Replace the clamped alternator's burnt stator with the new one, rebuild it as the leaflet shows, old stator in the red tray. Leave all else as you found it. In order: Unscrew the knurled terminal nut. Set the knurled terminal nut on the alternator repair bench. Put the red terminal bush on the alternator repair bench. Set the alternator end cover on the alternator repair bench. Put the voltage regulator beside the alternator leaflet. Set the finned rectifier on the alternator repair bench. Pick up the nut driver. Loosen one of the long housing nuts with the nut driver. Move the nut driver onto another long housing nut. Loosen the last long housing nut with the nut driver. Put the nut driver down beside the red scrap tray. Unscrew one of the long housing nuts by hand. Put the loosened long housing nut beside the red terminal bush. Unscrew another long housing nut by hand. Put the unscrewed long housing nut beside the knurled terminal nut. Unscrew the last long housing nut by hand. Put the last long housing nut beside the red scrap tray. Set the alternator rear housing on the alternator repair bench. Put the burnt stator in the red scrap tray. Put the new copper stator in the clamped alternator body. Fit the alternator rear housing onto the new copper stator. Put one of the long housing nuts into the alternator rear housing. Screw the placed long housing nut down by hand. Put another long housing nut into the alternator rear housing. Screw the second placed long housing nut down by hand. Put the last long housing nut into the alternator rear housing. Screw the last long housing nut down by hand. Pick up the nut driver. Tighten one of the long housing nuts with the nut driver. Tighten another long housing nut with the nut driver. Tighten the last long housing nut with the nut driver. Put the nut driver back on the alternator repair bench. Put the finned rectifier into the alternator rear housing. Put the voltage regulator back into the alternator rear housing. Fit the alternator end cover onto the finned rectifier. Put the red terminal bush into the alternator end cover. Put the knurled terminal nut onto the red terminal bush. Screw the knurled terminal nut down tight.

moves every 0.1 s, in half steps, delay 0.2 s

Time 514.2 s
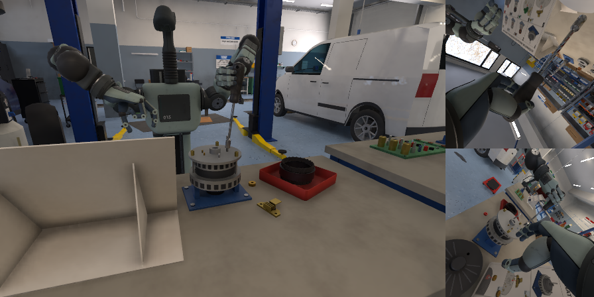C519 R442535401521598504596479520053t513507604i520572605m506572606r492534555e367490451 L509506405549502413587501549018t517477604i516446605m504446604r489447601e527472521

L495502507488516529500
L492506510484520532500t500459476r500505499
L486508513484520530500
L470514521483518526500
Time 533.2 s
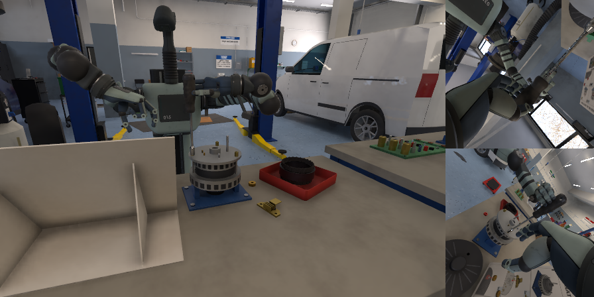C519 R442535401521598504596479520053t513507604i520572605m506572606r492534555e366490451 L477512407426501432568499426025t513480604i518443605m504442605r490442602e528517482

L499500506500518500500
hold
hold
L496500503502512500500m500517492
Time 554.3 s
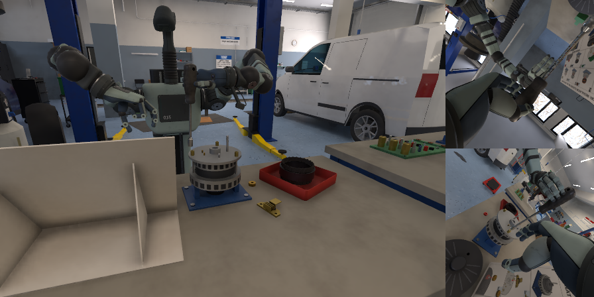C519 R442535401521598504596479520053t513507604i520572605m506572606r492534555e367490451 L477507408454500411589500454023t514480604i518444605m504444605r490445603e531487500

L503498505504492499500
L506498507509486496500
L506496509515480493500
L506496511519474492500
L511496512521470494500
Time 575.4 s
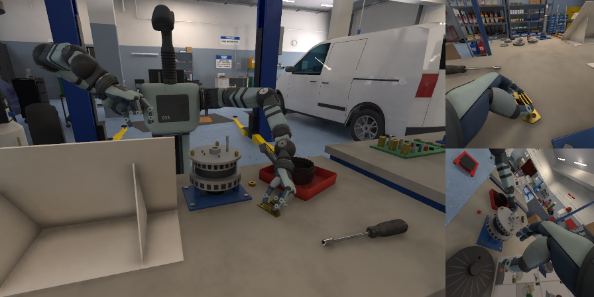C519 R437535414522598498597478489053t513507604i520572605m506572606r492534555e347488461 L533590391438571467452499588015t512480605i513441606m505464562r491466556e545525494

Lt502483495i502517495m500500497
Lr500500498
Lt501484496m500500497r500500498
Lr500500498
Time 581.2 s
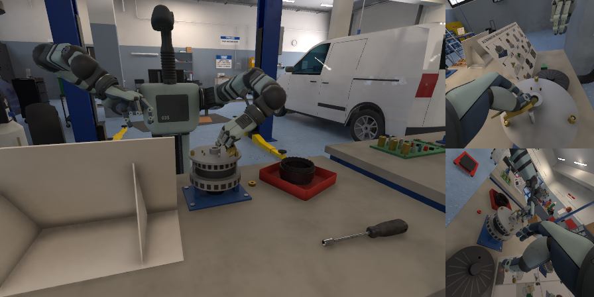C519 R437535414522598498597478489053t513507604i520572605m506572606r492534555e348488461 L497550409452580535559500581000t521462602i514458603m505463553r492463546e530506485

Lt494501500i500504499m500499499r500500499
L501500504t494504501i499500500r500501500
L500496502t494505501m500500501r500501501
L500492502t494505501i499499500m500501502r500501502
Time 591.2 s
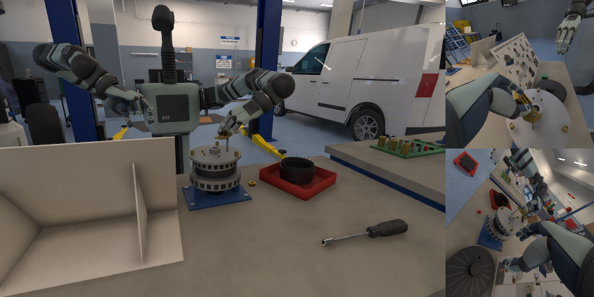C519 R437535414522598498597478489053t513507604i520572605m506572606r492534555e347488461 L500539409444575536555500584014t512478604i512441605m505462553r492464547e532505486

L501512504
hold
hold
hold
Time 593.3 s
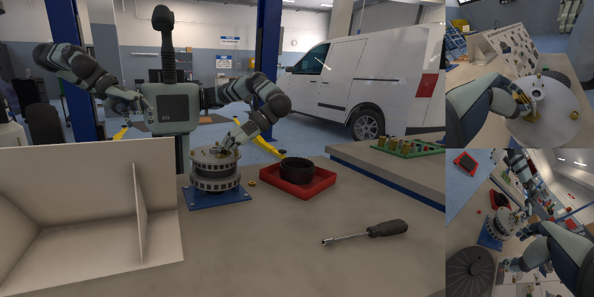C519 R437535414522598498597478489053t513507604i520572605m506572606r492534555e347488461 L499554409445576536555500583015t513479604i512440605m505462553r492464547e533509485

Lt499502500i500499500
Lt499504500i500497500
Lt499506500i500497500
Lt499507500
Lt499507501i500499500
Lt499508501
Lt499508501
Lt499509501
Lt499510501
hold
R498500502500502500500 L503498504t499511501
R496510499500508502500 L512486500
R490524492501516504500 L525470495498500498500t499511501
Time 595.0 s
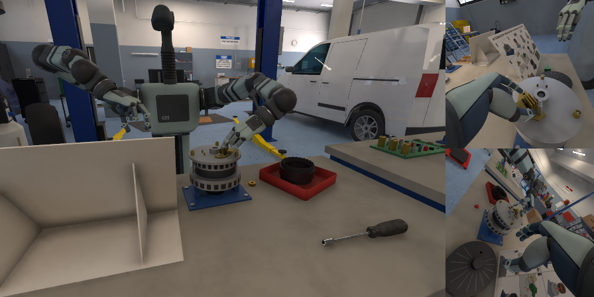C519 R435540412519598496596481478053t513507604i520572605m506572606r492534555e346488462 L504549408446577534554500584028t511490605i512436605m505462553r492464547e533509485

R475554479502538508500 L551478561489474476500m500500505r500501505
R475554479504538507500 L552480563488474474500m500500504r500500504
R475556477505540505500 L551482561490474473500m500501504
R475556477505540505500 L551482561492474473500e490440580
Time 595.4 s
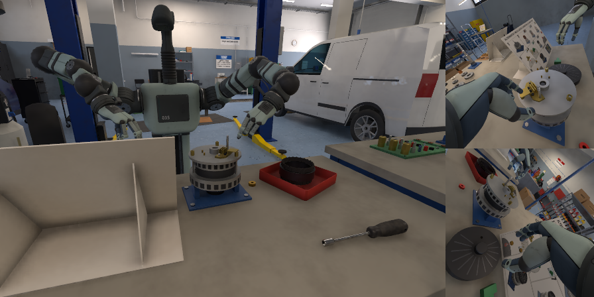C519 R430550408514599494588485456053t513507604i520572605m506572606r492534555e345490461 L514544415453585522543500590024t512487604i512437605m505463558r492466552e537492501

R475556477503538505500 L551482561494474473500
R477554476503538505500 L551482561494474473500
R475554477505538505500 L551482559496474472500
R475552477505536503500 L546482556499476474500
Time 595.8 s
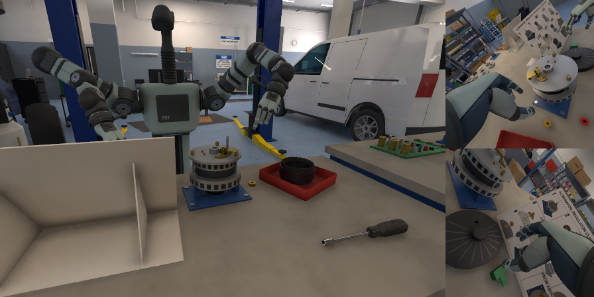C519 R424563402507600494570491429053t513507604i520572605m506572606r492534555e348490458 L527540428469595507522500597022t512485605i512437605m505464562r492466555e535478519

R480540482505530503500 L536486544500480480500
R487526488504520501500e517510482 L524490530499486486500
R492520491502514502500e511512485 L519494523500490490500
R490520492502514502500 L518498519502492489500e449472488
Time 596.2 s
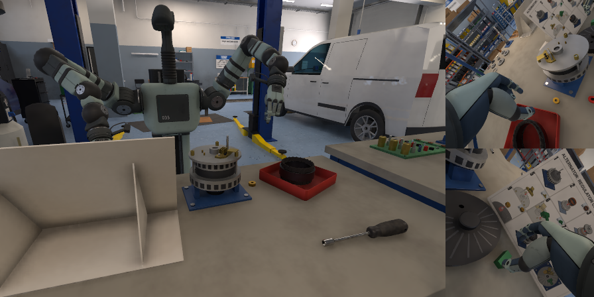C519 R419574397503600497550496414053t513507604i520572605m506572606r492534555e353492453 L537537439486599501505500600022t512485605i512437605m505464562r492466555e529470532

R490520492502514502500 L517494521502492487500e402454459
R488520492502516500500 L515488525500490488500e401460457
R489518494502514500500 L511488524500492492500e433478473
R495510497500508500500 L509494514499494496500
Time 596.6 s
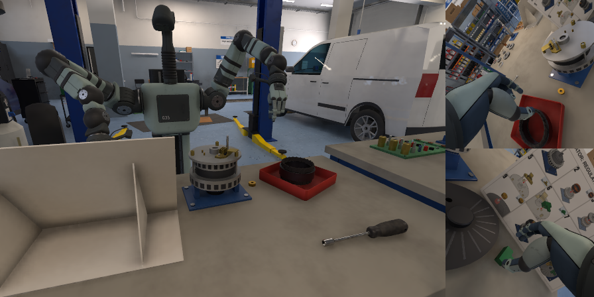C519 R417578395501600499541499409053t513507604i520572605m506572606r492534555e356493451 L542536443494600500498500600022t512485605i512437605m505464562r492466555e518464530

L506500507500498498500
hold
hold
hold
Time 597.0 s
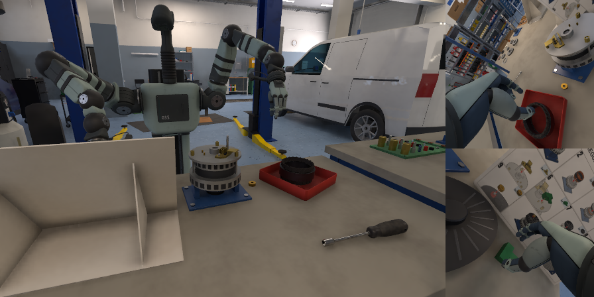C519 R415581394501600500535499406053t513507604i520572605m506572606r492534555e357494449 L544535446499600500494500600022t512485605i512437605m505464562r492466555e509461527

R498498502
L500498502
R498498502
L500498500
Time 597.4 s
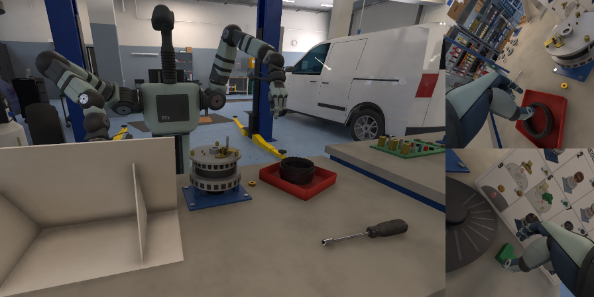C519 R415581394501600500535499406053t513507604i520572605m506572606r492534555e357494449 L544535446499600500494500600022t512485605i512437605m505464562r492466555e509461527

R498498500
R498498500
hold
hold
R498510502
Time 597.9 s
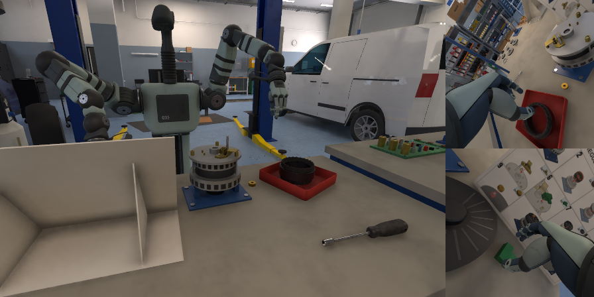C519 R415581394501600500535499406053t513507604i520572605m506572606r492534555e357494450 L544535446499600500494500600022t512485605i512437605m505464562r492466555e509461527

R496526499500498500500
R495534497500496500500
R496534499
R498530500500498500500
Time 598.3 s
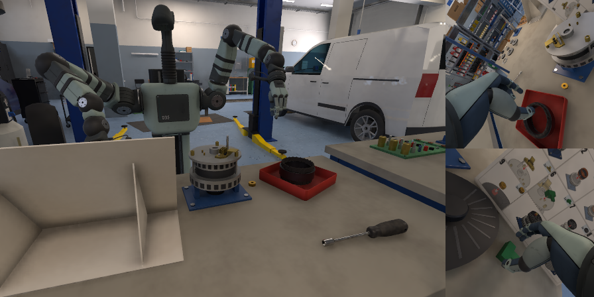C519 R415584394501600500536499407053t513507604i520572605m506572606r492534555e357496449 L544535446499600500494500600022t512485605i512437605m505464562r492466555e509461527

R498524502
R500514502
hold
hold
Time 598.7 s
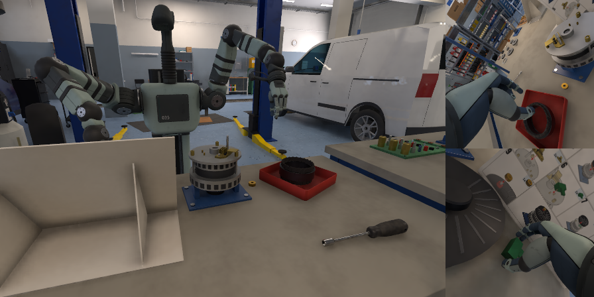C519 R414590393501600500537500407053t513507604i520572605m506572606r492534555e357499447 L544535446499600500494500600022t512485605i512437605m505464562r492466555e509461527

Rt500501500m500499500
Rt500505500i500496500m500496500
Ri500495500m500495500
Rt500505500m500495500
Rt500504500i500495500m500494500
Rt500504500i500495500m500494500
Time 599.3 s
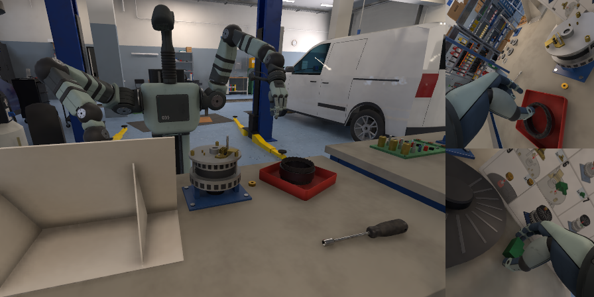C519 R414591393501600500537499407047t513510604i520569605m505569606r492534555e357499446 L544535446499600500494500600022t512485605i512437605m505464562r492466555e509461527

Rt500504500i500495500m500494500
Rt500499500i500495500m500499500
Rt500502500i500499500m500498499
R498500502t501516497i499494498m500492497r500500499
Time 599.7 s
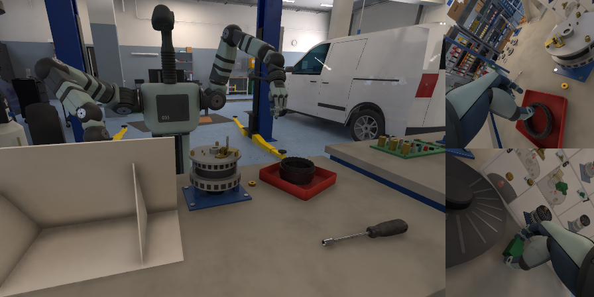C519 R414591393501600500537499407038t513513605i520564606m506563606r492534555e357499446 L544535446499600500494500600022t512485605i512437605m505464562r492466555e509461527

Rt502529492i499488497m499487495r500500497
Rt503534489i498484496m499484494
hold
Rt503533489i498483496m500482494r500500498
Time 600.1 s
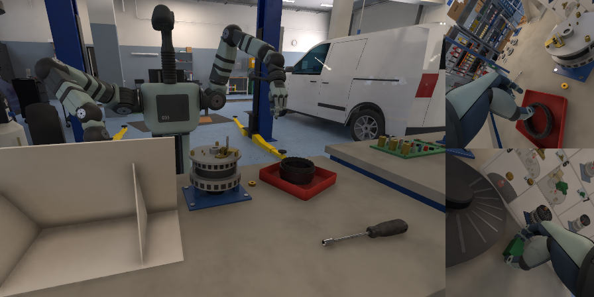C519 R414591393501600500537499407035t513515604i520562605m505562605r492534553e357500446 L544535446499600500494500600022t512485605i512437605m505464562r492466555e509461527

Ri499483496r500500498
Rr500500498
hold
R500498502t503534488m498483494r500500498
R500482502
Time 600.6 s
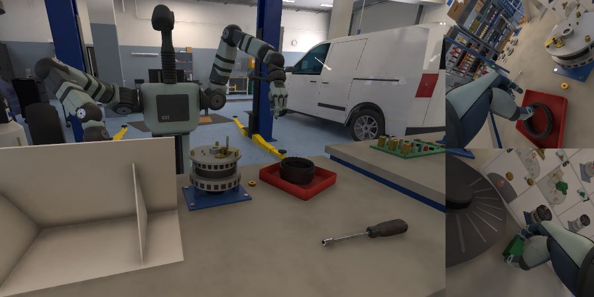C519 R414591393501600500537499407034t513515604i520562605m506561605r492534551e357500446 L544535446499600500494500600022t512485605i512437605m505464562r492466555e509461527

R503462504
R518440507r500501498
R537426513
R553418518
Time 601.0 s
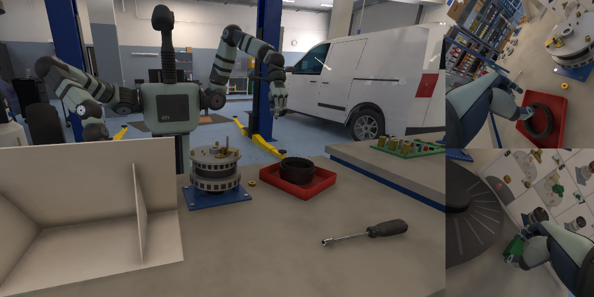C519 R414589393501600500537499407034t513515604i520562605m505561605r492534549e357498448 L544535446499600500494500600022t512485605i512437605m505464562r492466555e509461527

R561416520
R563416520500502502500r500501500e546456515 L500500502
R561416520
R561418520
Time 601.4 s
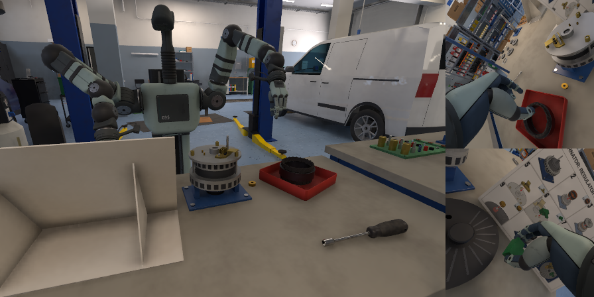C519 R424571396501600500537499407034t513515604i520562605m505561605r492535547e364488451 L544535446499600500494500600022t512485605i512437605m505464562r492466555e509461527

R563418520
R570424522
R579434525
R585450525
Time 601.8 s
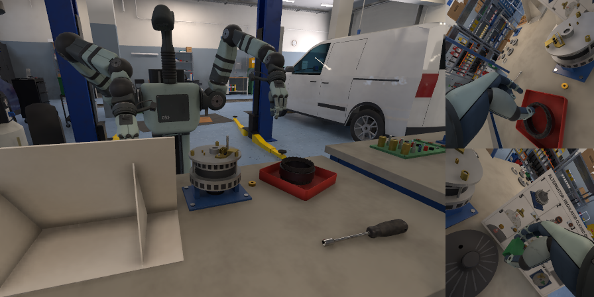C519 R436556399500600500536500407034t513515604i520562605m505561605r492536547e374479455 L544535446499600500494500600022t512485605i512437605m505464562r492466555e509461527

R593464526500502498500
R595482527
R598498529
R595510527
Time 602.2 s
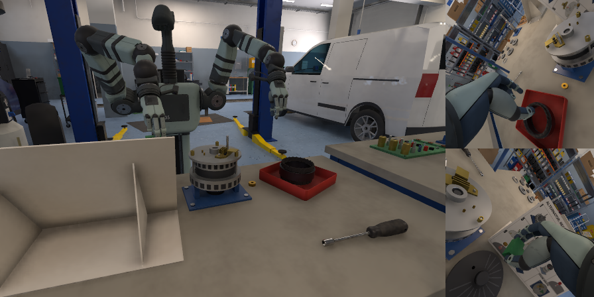C519 R453544403500600500536500407034t513515604i520562605m505561605r492536547e389474459 L544535446499600500494500600022t512485605i512437605m505464562r492466555e509461527

R589514527
R572512522t502533488
R550508516
R526504509
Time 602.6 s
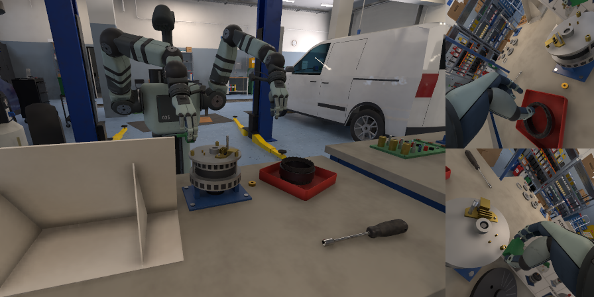C519 R476544409501600500535499406034t513515604i520562605m505561605r492536547e408476462 L544535446499600500494500600022t512485605i512437605m505464562r492466555e509461527

hold
hold
hold
R498498502
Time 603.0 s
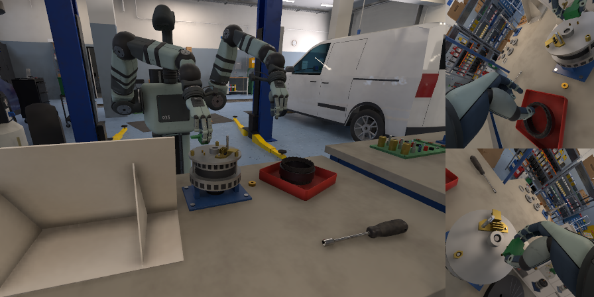C519 R484545411501600499535499406034t512515604i520562605m505562605r492536547e415478463 L544535446499600500494500600022t512485605i512437605m505464562r492466555e509461527

hold
hold
R496498501502502500500
hold
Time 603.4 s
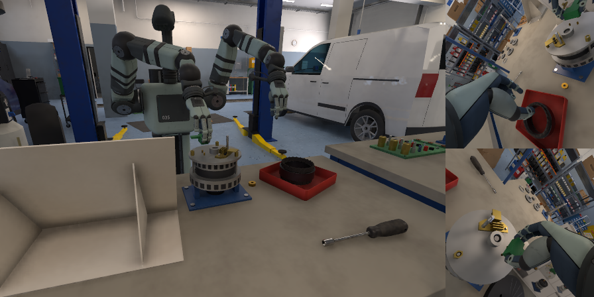C519 R484545411501600499535499406034t512515604i520562605m505562605r492536547e415478463 L544535446499600500494500600022t512485605i512437605m505464562r492466555e509461527

R496498501500500500500
R498500502
R498510498500502500500
R496522493500504502500
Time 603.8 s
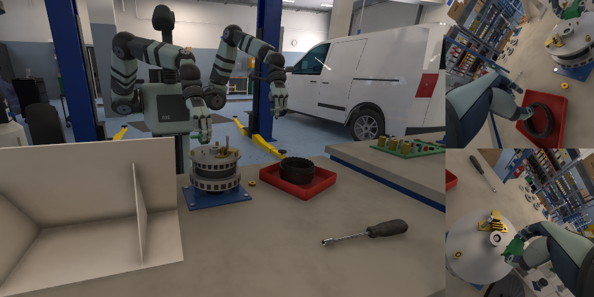C519 R484545411501600500534500406034t512515604i520562605m505562605r492536547e415478463 L544535446499600500494500600022t512485605i512437605m505464562r492466555e509461527

R496528491500504502500e513522485
R499528494498504500500e509520484
R497524496
R496518501
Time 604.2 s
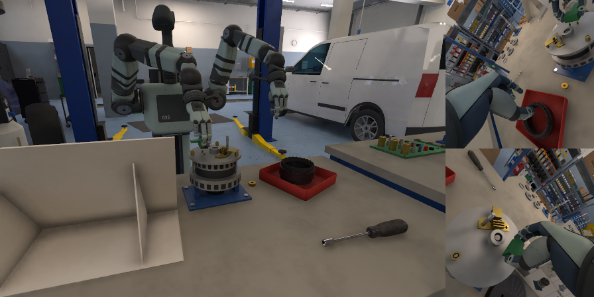C519 R484549410500600500533500405034t512515604i520562605m505562605r492536547e416480462 L544535446499600500494500600022t512485605i512437605m505464562r492466555e509461527

R496510503
hold
hold
hold
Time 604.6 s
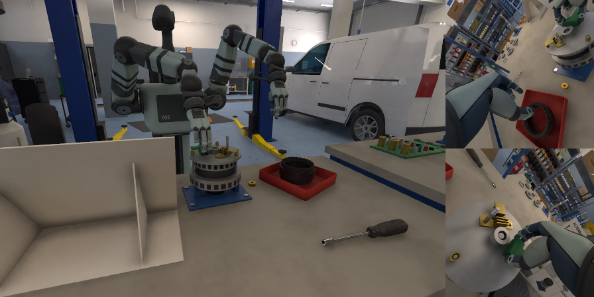C519 R484554409500600499532499405034t512515604i520562605m505562605r492536547e417482460 L544535446499600500494500600022t512485605i512437605m505464562r492466555e509461527

hold
hold
R496500501
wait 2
R496504501
R496510501
R496516501
R496520501
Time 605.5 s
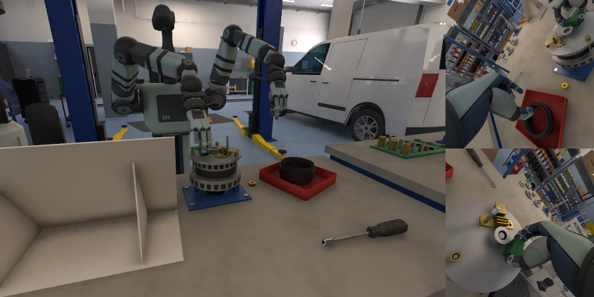C519 R484554409500600499532499405034t512515604i520562605m505562605r492536547e417482460 L544535446499600500494500600022t512485605i512437605m505464562r492466555e509461527

R496526501502500502500
R496530501
R496530501
R496526501
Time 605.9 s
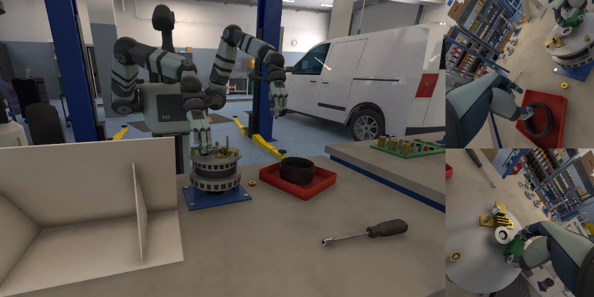C519 R484554409501600498531498405034t512515604i520562605m505561605r492536547e417483459 L544535446499600500494500600022t512485605i512437605m505464562r492466555e509461527

R496516501
R495506503
R495496503
R495490503
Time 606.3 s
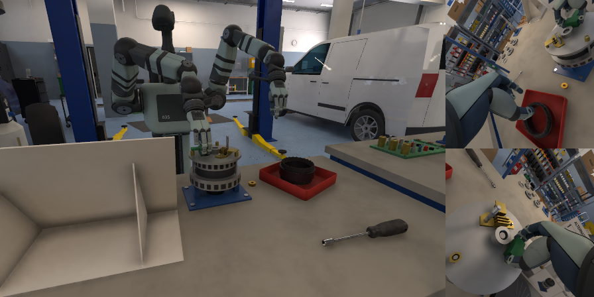C519 R484555409501600499531499405034t512515604i520561605m505561605r492536547e417483459 L544535446499600500494500600022t512485605i512437605m505464562r492466555e509461527

R495488503
hold
hold
hold
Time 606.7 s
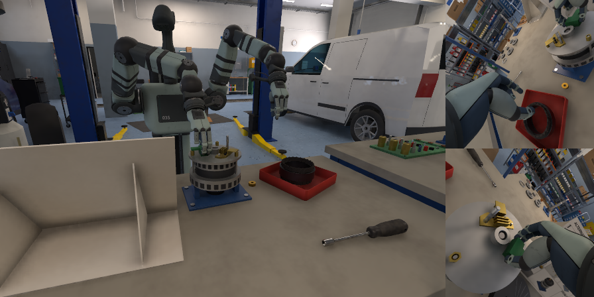C519 R484554409500600500532500405034t512515604i520562605m505561605r492536547e417482460 L544535446499600500494500600022t512485605i512437605m505464562r492466555e509461527

R496496501
R496500501
L496498503
hold
hold
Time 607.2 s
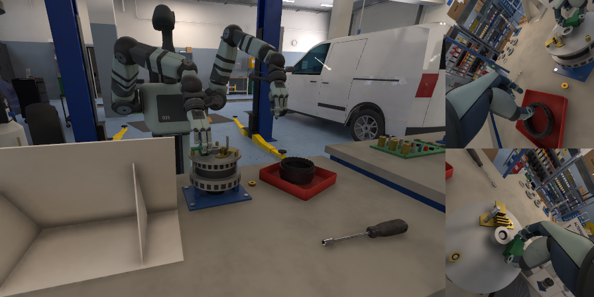C519 R484554409500600499532499405034t512515604i520562605m505561605r492536547e417482460 L544535446499600500494500600022t512485605i512437605m505464562r492466555e509461527

Rt501518496i499491498m500491497
Rt500501500i500500501m500499500
Rt500499500i500501500m500501500
hold
Rt500500499i500501500m500501500
Ri500501500
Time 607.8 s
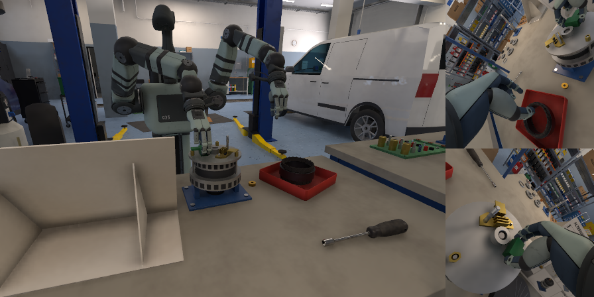C519 R484554409500600499532499405037t513513604i520563606m505563605r492536547e417482460 L544535446499600500494500600022t512485605i512437605m505464562r492466555e509461527

Rt500496500i500505500m500505500
Rt500492500i500508499m500509499r500499504
Rt500491501i500510500m500510500r500498505
Rt500494500i500506500r500498506
Rt500498500m500503500r500499504
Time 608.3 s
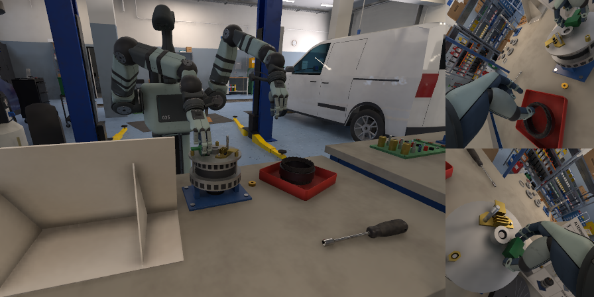C519 R484554409500600500531500405050t513508604i520570605m505570605r492535549e417482460 L544535446499600500494500600022t512485605i512437605m505464562r492466555e509461527

Rr500500503
hold
hold
R496476503
R488454502t500502500i500498500m500498500
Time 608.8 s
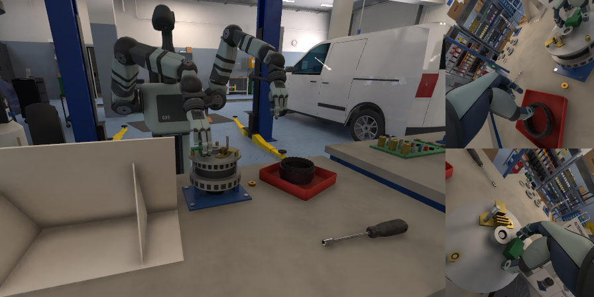C519 R484554409500600500531500405058t513504604i520574605m505575605r492534555e417482460 L544535446499600500494500600022t512485605i512437605m505464562r492466555e509461527

R462444502t500506500
R433454502500496500500t501513500i500495500m500495500r500500499
R414490501500494498500t500500501i500499500m500499500r500500501
R410530500500494498500t500497500
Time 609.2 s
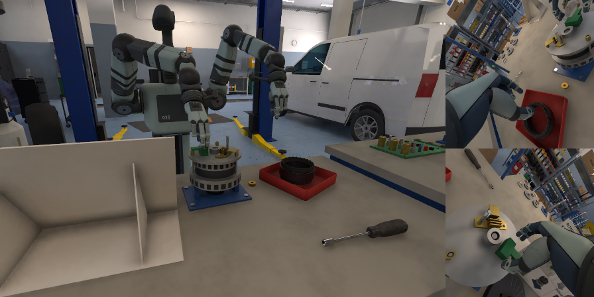C519 R481547409500600500531500405055t513506604i520573605m505573605r492534555e413479462 L544535446499600500494500600022t512485605i512437605m505464562r492466555e509461527

R416558499500496500500r500500501
R422570500500496500500i500501500
R427574501500496500500t500499500
R427576501500496500500
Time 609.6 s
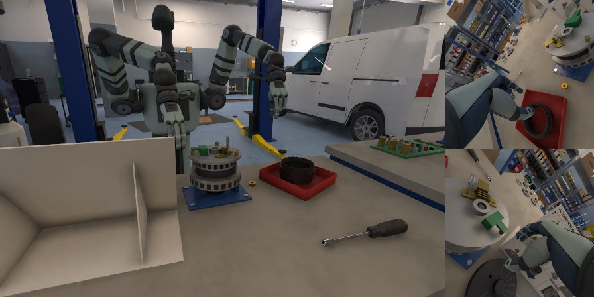C519 R465549409501600499535499406051t513508605i520571605m505572605r492534556e396476458 L544535446499600500494500600022t512485605i512437605m505464562r492466555e509461527

R429574500500496500500e444536467
R434568499500496500500
R449552500500496500500
R464536501
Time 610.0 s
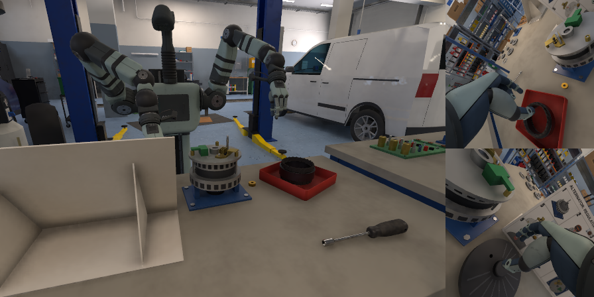C519 R448567409501600500538499407053t513506604i520572605m505572605r492534556e384481452 L544535446499600500494500600022t512485605i512437605m505464562r492466555e509461527

R482518502
hold
R498498502
R498498502
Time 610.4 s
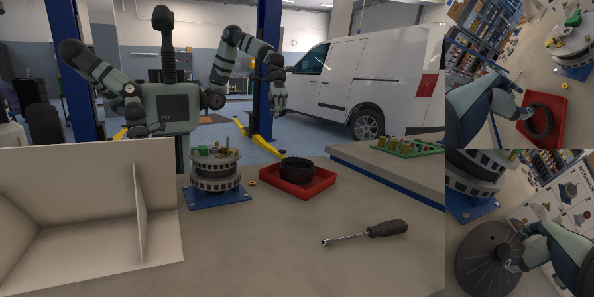C519 R440576409501600500540499408053t513506604i520572605m505572605r492534556e377485449 L544535446499600500494500600022t512485605i512437605m505464562r492466555e509461527

hold
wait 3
R502498502
hold
hold
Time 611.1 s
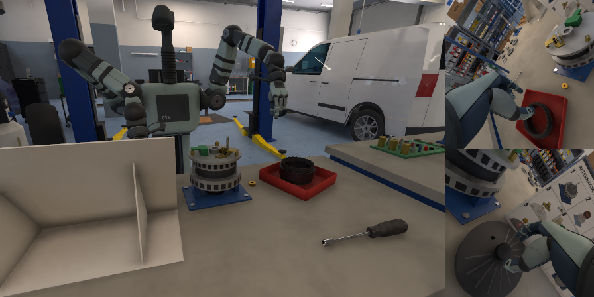C519 R440576409501600500540499408053t513506604i520572605m505572605r492534556e377485449 L544535446499600500494500600022t512485605i512437605m505464562r492466555e509461527

R498500500
hold
R498502502
R498514502
R499528504500498500500
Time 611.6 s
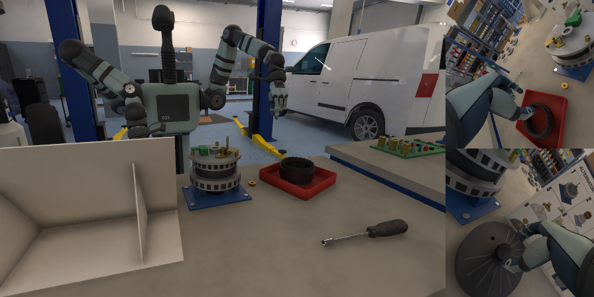C519 R441576409501600500540499408053t513506604i520572605m505572605r492534556e378485449 L544535446499600500494500600022t512485605i512437605m505464562r492466555e509461527

R498534502
R498530502500498500500
R498526502
R498520502
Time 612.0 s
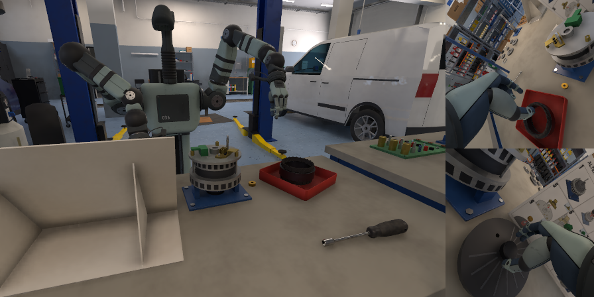C519 R441581410501600500540500409053t513506604i520572605m505572605r492534556e379488447 L544535446499600500494500600022t512485605i512437605m505464562r492466555e509461527

R498512502
hold
hold
Rt500502500i500498500m500498500
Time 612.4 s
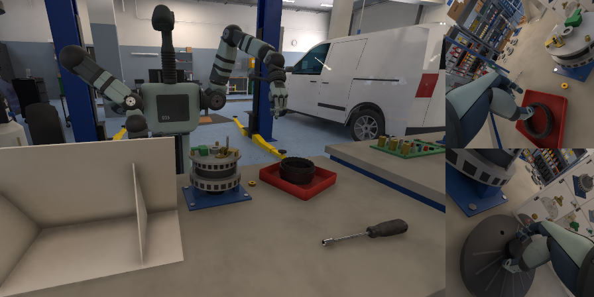C519 R441585410501600500541500409053t513506604i520572605m505572605r492534556e380490445 L544535446499600500494500600022t512485605i512437605m505464562r492466555e509461527

Rt500505500i500495500m500495500
Rt500505500
Rt500505500i500495500m500495500
Rt500504500i500495500m500495500
Rt500504500i500495500m500495500
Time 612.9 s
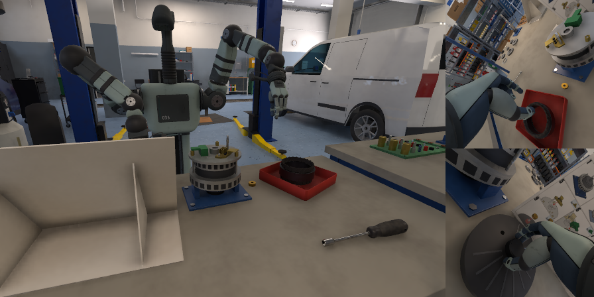C519 R441585410501600500541500409045t513511604i520568605m505568605r492534556e380490445 L544535446499600500494500600022t512485605i512437605m505464562r492466555e509461527

Rt500504500i500495500m500495500
Rt500504500i500495500m500495500
Rt500504500i500495500m501500500
Rt500499500i500497500
